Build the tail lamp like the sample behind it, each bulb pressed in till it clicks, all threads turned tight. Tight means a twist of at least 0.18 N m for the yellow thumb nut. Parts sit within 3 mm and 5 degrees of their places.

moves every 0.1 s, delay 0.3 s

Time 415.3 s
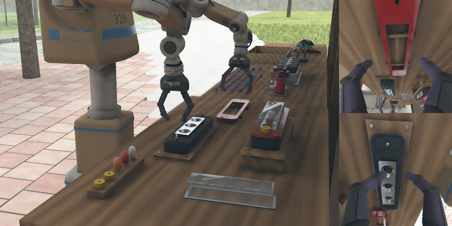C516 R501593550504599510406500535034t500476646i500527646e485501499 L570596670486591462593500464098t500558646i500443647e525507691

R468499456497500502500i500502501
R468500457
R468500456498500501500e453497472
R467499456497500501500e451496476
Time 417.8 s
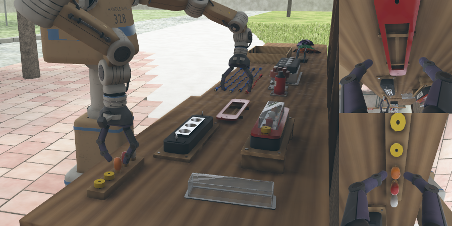C516 R462605495500600500406500535033t500475646i500525646e428502467 L570595670486592462593500464098t500558646i500443647e525507691

R499499501t500511500i500489500
Ri500488500
Rt500511500i500489500
Rt500502499i500495498
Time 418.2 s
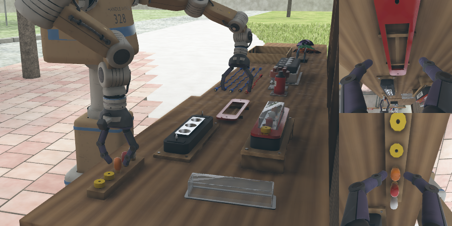C516 R462606495500600500406500535032t500475646i500524646e429502467 L570595670486591462593500464098t500558646i500443647e525507691

Rt500506497i500488495
Rt500511494i500481491
Rt500512495
Rt500513495i500482492
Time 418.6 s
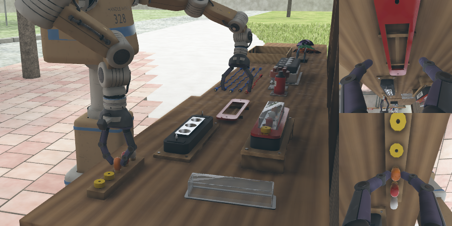C516 R462606495500600500406500535017t500483646i500517647e429502467 L570595670486591462593500464098t500558646i500443647e525507691

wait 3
Rt500509497i500487495
R499498502t500505499i500492498
hold
R500499502t500506498
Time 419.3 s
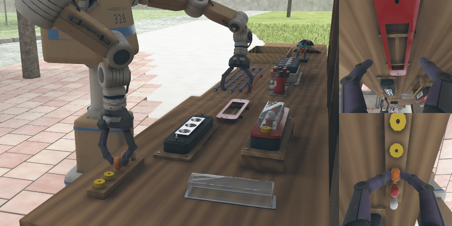C516 R462606495500600500406500535015t500484645i500516646e429502467 L570595670486591462593500464098t500558646i500443647e525507691

hold
R499499501
hold
hold
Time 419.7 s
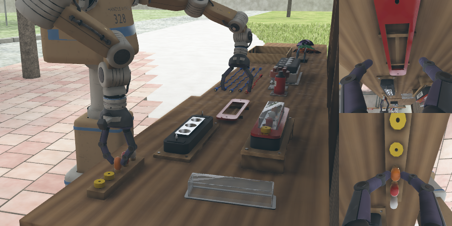C516 R462606496500600500406500535016t500483646i500516647e429502467 L570595670486591462593500464098t500558646i500443647e525507691

R499497501
R499489501
R499480501
R501472504
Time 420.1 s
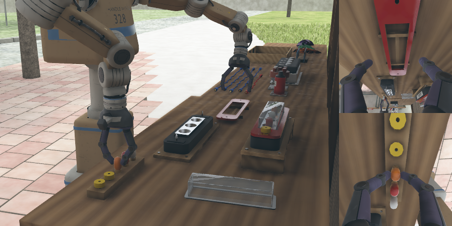C516 R462606496500600500406500535016t500483646i500516647e429503467 L570595670486591462593500464098t500558646i500443647e525507691

R505468509t500507497i500489496
R512466520t500508497i500487495
R519467531t500510496i500485494
R525478540t500511496i500483493
